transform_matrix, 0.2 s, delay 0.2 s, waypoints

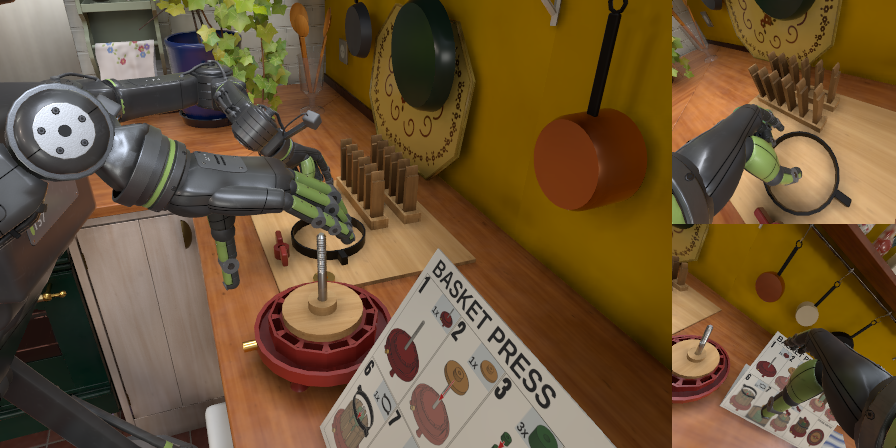R 478 -280 1224, 31 11 -94, 89 32 33, 96, tips 15 -12 123, 21 106 124, 4 106 125, -13 107 122, -28 104 102. L 522 234 1019, 40 -13 -91, -30 -95 1, 44, tips 15 -6 124, 15 -87 125, 7 -44 74, -10 -40 66, -21 -39 59. Base. Camera 519 -701 1502, 2 86 -51, 100 -3 -1
right matrix: -0.336 0.890 0.310 0.478 0.942 0.316 0.114 -0.280 0.003 0.330 -0.944 1.224; gripper: 0.096; thumb: 0.015 -0.012 0.123; index: 0.021 0.106 0.124; middle: 0.004 0.106 0.125; ring: -0.013 0.107 0.122; little: -0.028 0.104 0.102
left matrix: 0.866 -0.298 0.402 0.522 -0.267 -0.955 -0.133 0.234 0.424 0.008 -0.906 1.019; gripper: 0.044; thumb: 0.015 -0.006 0.124; index: 0.015 -0.087 0.125; middle: 0.007 -0.044 0.074; ring: -0.010 -0.040 0.066; little: -0.021 -0.039 0.059
base: 0.000 0.000 0.000

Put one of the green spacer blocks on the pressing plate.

right matrix: -0.336 0.891 0.306 0.478 0.942 0.318 0.111 -0.280 0.002 0.325 -0.946 1.223
left matrix: 0.906 -0.039 0.421 0.529 -0.034 -0.999 -0.019 0.347 0.421 0.003 -0.907 0.999; gripper: 0.045; ring: -0.010 -0.041 0.065; little: -0.022 -0.039 0.060
